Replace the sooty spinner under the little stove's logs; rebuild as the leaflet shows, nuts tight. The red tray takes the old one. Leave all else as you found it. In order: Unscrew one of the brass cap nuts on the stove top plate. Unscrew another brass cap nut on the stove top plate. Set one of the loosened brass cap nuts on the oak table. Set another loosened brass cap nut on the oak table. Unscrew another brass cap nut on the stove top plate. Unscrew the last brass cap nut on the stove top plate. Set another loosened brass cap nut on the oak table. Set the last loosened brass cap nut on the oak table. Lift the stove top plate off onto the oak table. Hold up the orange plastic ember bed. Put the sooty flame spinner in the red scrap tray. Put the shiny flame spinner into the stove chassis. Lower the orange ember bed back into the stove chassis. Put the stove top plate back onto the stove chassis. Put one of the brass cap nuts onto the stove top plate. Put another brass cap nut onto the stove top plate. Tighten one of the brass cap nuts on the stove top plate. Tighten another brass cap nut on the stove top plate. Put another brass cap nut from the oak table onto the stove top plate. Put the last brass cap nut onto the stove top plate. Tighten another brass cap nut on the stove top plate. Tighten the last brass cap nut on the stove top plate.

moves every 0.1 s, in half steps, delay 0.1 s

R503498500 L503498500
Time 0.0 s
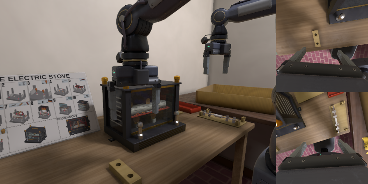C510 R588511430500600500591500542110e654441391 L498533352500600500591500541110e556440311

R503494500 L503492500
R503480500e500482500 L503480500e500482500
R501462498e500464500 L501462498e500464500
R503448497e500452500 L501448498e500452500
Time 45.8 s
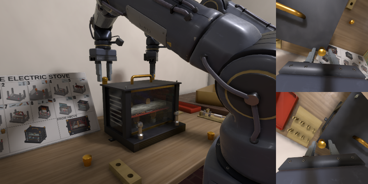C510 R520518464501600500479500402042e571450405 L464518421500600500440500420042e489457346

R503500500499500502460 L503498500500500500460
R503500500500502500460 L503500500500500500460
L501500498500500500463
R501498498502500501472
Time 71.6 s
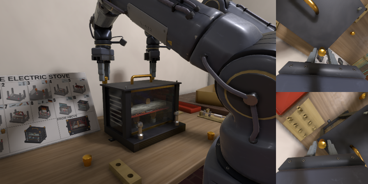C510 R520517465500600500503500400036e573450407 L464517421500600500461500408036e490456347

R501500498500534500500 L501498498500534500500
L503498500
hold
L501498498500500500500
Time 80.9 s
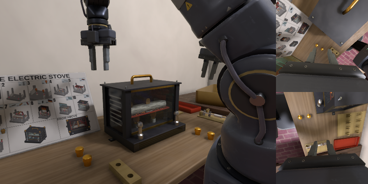C510 R581516438487598516440480577030e646424388 L470504396500600500593500463038e499436323

L582504573500536500500e500516551
R500500497500500500500 L582504573500536500500
L581504572500536500500
L581504572500536500500
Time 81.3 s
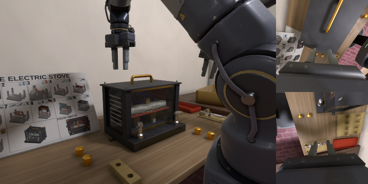C510 R581516438488598516440480577030e646424388 L485505409500600500582500443038e499439331

R501498498 L579504571500534500500
L576504566503534500500
L561502552503528500500
L541500535500518500500
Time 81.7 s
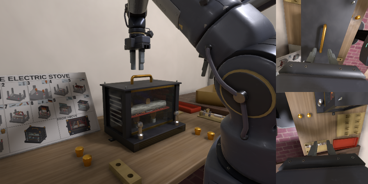C510 R581516438488598516440480577030e646424388 L501506423500600500566500425038e503442344

L520500516500508500500
hold
hold
hold
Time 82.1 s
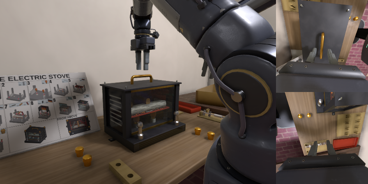C510 R581516438488598516440480577030e646424388 L505506427500600500562500421038e505444348

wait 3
R500498497 L497498497
hold
hold
R500500497
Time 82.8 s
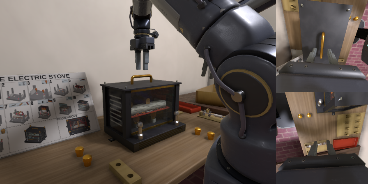C510 R581516438488598516440480577030e646424388 L504506427500600500562500421038e505444348

hold
L503504497
L503514497
L501526498
L498534499
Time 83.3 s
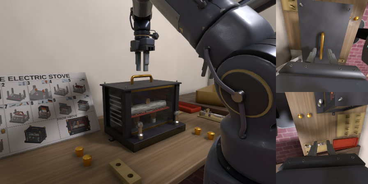C510 R581516438488598516440480577030e646424388 L505508427500600500562500421038e504444348

L500536497
L501528498
L503518497
L503508497
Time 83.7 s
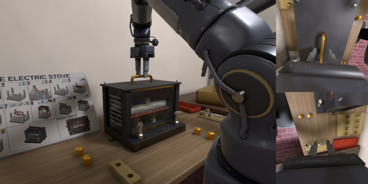C510 R581516438488598516440480577030e646424388 L504515427500600500562500421038e503445349

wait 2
L501498498500500500462
L500500500
hold
L500500497
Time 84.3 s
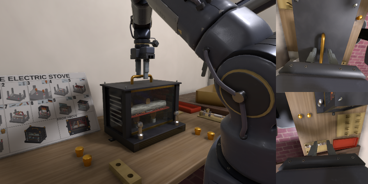C510 R581516438488598516440480577030e646424388 L505516427500600500562500421038e503446349

hold
hold
hold
hold
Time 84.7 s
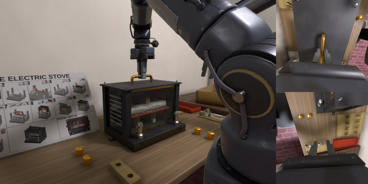C510 R581516438488598516440480577030e646424388 L504516427500600500562500421012e503446349

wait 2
L501482498
L503466497
L507446488
L515440471
L533456442
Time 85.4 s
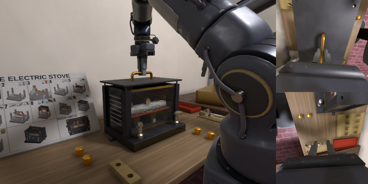C510 R581516438488598516440480577030e646424388 L505511426500600500562500421012e504444348

L549480416
L556494401
L558496398
L560496397
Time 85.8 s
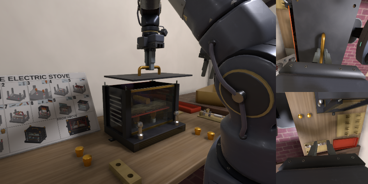C510 R581516438488598516440480577030e646424388 L513506412500600500562501421012e506435334

L558496398
L560498399
L559508401
L553534412
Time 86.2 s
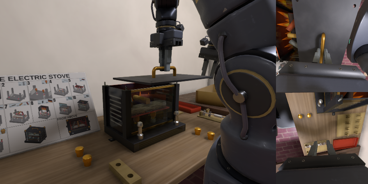C510 R581516438488598516440480577030e646424388 L525506391500600501562501421012e511428316

L542562429
L526586454
L514600476e476512540
L509606489e469520565
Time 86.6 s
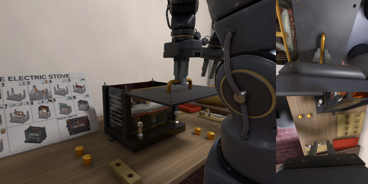C510 R581516438488598516440480577030e646424388 L534518376500600501562501421012e514426308

L508612491
L505610491
L505610491
L504606495
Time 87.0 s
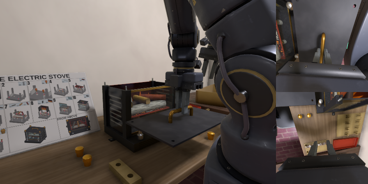C510 R581516438488598516440480577030e646424388 L536542375500600500562500421012e508430323

L503604497
L501580498
L500552497
L500524497
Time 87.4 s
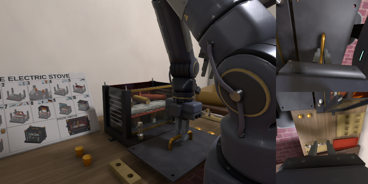C510 R581516438488598516440480577030e646424388 L536563374500600500561500421012e508438343

hold
hold
hold
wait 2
L502496501
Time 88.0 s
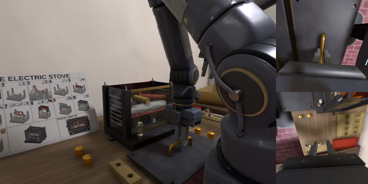C510 R581516438488598516440480577030e646424388 L536567374500600500561500421012e508440346

hold
hold
hold
L500502497
L500508497
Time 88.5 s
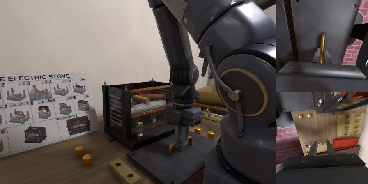C510 R581516438488598516440480577030e646424388 L536567375500600500561500421012e508440346

L500512497
L501514498500500500527
L501508498
L501502498
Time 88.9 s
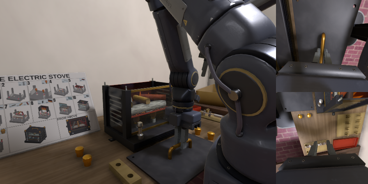C510 R581516438488598516440480577030e646424388 L536570374500600500561500421012e509442349

hold
L500500497
hold
hold
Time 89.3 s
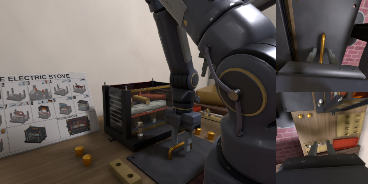C510 R581516438488598516440480577030e646424388 L536570374500600500561500421039e509442349

hold
L501482498
L501460498500498500500
L499434502500494500500
L498414506501488498527
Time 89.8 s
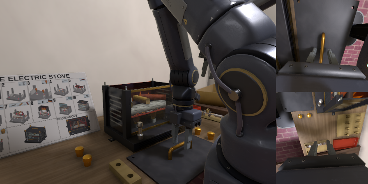C510 R581516438488598516440480577030e646424388 L536566374500600500562500421039e508440346

L494400513503472497500
L492394522504458495500
L490392528505448497500
L489394532505444497500
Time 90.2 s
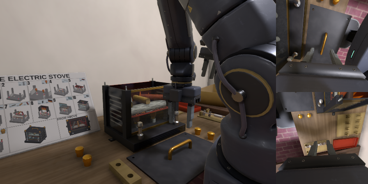C510 R581516438488598516440480577030e646424388 L535544378502600502578500437065e509430324

L487392536505440497500
L484396539508440496500
L477406548510438498500
L469426557508440499500
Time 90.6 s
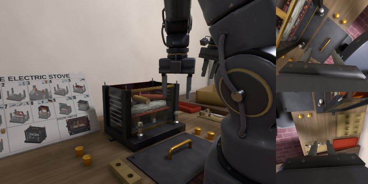C510 R581516438488598516440480577030e646424388 L532525385502600507595500469066e513427315

L457446573506438499500
L450466585507438501500
L442486592509440502500
L440500591509442502500
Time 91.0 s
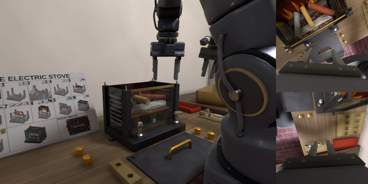C510 R581516438488598516440480577030e646424388 L524513399498599512599500513066e514427319

L437516591507442503500
L443528580507446503500
L457532557506458505500
L470528535505472504500
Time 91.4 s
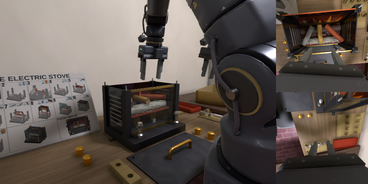C510 R581516438488598516440480577030e646424388 L512516417491598515586500551066e514431335

L486516514503486503500
L495506503
hold
hold
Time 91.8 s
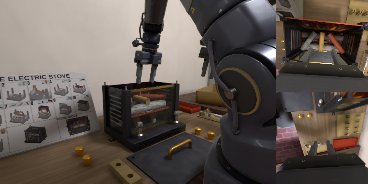C510 R581516438488598516440480577030e646424388 L508520422487598515578500562066e514434340

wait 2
L500516500
L497534503
L492556507e484522526
L492566509
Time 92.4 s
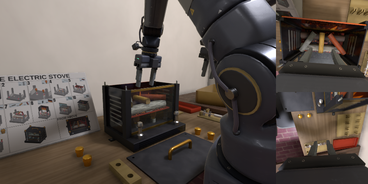C510 R581516438488598516440480577030e646424388 L507526423487598516578500562066e513436343

L491572511
L492566509
L492554507
L495540503
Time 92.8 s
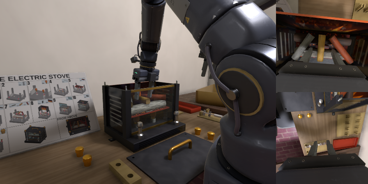C510 R581516438488598516440480577030e646424388 L505540426487598515579500562066e511441350

L496530502
L496526502
L497522503
L497522503
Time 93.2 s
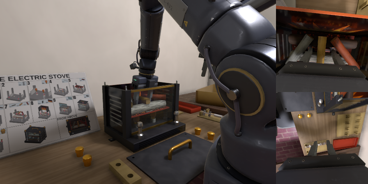C510 R581516438488598516440480577030e646424388 L504545426487598516579500562066e510443352

L499514502
hold
hold
L500498497500500500460
L500498497500500500460
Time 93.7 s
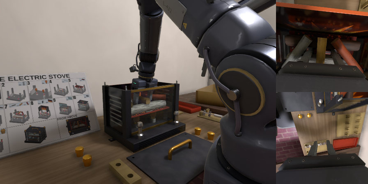C510 R581516438488598516440480577030e646424388 L504548427487598516579500562066e510445354

L501498498500500500460
L500500497500500500460
L500500497500500500490
L500500497500500500490
L500500497500500500490
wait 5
L500486497
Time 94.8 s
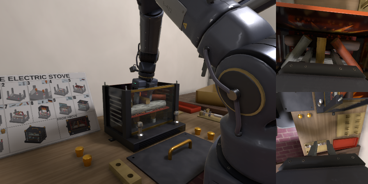C510 R581516438488598516440480577030e646424388 L504548427488598516579500562060e510445354

L500470497
L498438499
L500410497
L503388500
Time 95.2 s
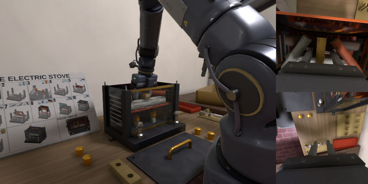C510 R581516438488598516440480577030e646424388 L504541427488598515579500562060e510443352

L501384498
L501384498
L495390493
L472414477
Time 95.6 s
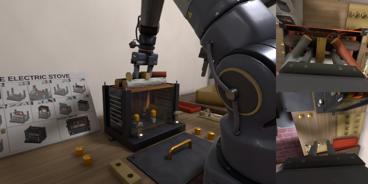C510 R581516438488598516440480577030e646424388 L504516426488598515579500562060e513435342

R497498497 L444442455
R481496498 L424472439
R460494496502500501500 L416488432
R428492497503500503500 L414498431
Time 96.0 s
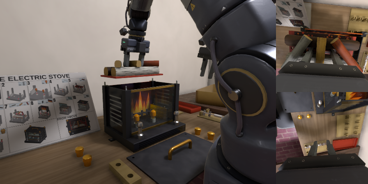C510 R579516438487598516440480577030e645424389 L492508418488598516579500562060e511433334

R404490495505500504500 L415498430
R387486497506500505500 L414498428
R386486496506500505500 L413498430
R386486496506500505500 L415498430e478504457
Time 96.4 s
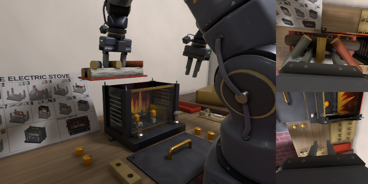C510 R559514438485597519440476576030e634424395 L474509404488598516579500562060e507431323

R383486496 L414498428
R386486496506500505500 L417498431
R386488496505500507500e410514507 L420496436
R387488497505500507500 L439496448
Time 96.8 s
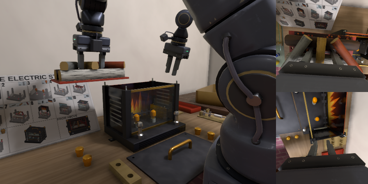C510 R535511437483596523441471576030e616425399 L457509390488598516579500562060e503432315

R389492498506498505500 L459496465
R393508496506498505500 L481496482
R401532495505500504500
R424564496
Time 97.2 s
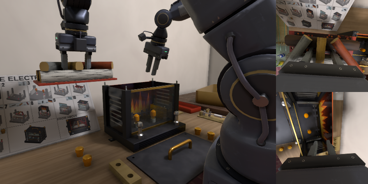C510 R512512436480594526441467574030e598430400 L449510383488598515579500562060e501433313

R450590496502500504500
R470606496
R481610495 L504494498502500501500
R485610496 L503494500
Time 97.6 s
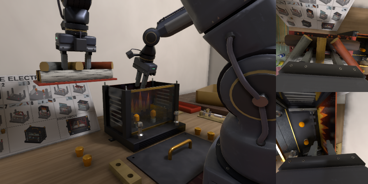C510 R501531435479594527442466574030e583438401 L449510384488598515579500562060e501433313

R488604496
R491584495500500500500
R495554496
R500526500
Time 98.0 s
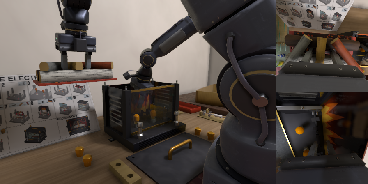C510 R498550434479594527442466574030e572447402 L449510384487598516579500562060e501433312

hold
hold
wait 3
L506494499
hold
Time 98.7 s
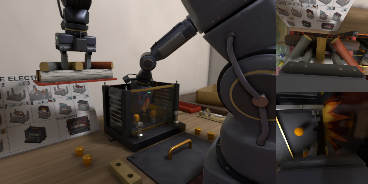C510 R498552435479594527442466574030e570449402 L449510384487598516579500562060e501433312

R504498501
hold
hold
hold
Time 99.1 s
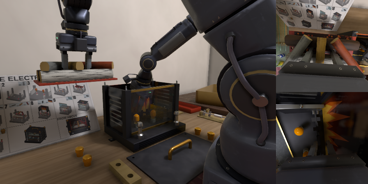C510 R498552435479594527442466574030e571449403 L449509384487598516579500562060e501433312

R504506498
R504516498
R506528499
R504532501
R503530500
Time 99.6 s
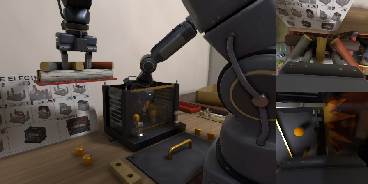C510 R498556435479594527442466574030e569450403 L449509384487598516579500562060e501433312

R501522498
R503510500
R503502500
hold
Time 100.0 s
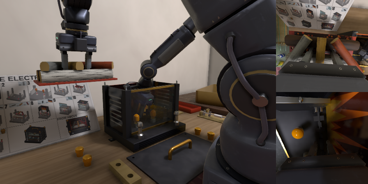C510 R498561435479594527442466574030e567453403 L449509384487598516579500562060e501433312

R501498498500500500470
R501500498
hold
hold
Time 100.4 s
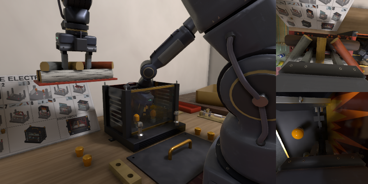C510 R498561435479594527442466574013e567453403 L449509384487598516579500562060e501433312

hold
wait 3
R503482500
R503466500
R503448500
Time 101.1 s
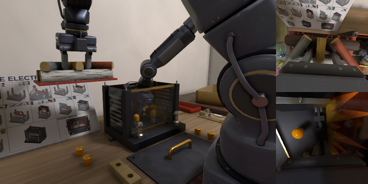C510 R498559435479594527442466574012e567452403 L449509384487598516579500562060e501433312

R503436500
R503416500
R503398500
R503386500
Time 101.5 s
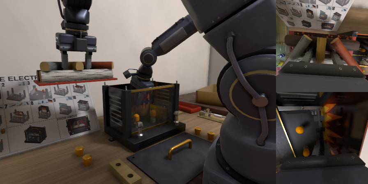C510 R498542435479594527442466574012e575444402 L449509384487598516579500562060e501433312

R503380500
R504382501
R508388506500502500500
R532414531498514499500
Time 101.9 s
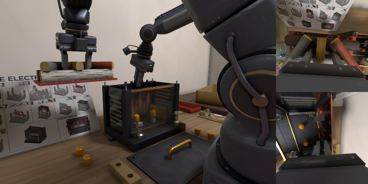C510 R499518435479594527442466574012e583437400 L449509384487598516579500562060e501433312

R557448556495524496500
R577478577494532495500
R582492583494536498500
R583502585494538498500
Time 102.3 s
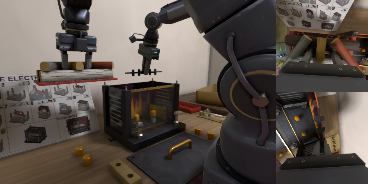C510 R512511449487595527458470586012e590435404 L449509384487598516579500562060e501433312

R585502586493538497500
R583502582493536497500
R585502583494536498500
R583502582494536498500e512510527
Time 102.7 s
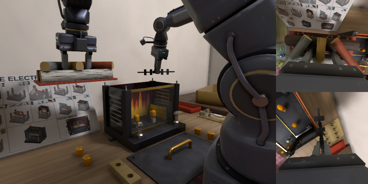C510 R527512464494597524479475594012e594436408 L449509384487598516579500562060e501433312

R582502583493536499500e509516530
R580502582493536499500
R583502582493536499500
R583500582493536502500
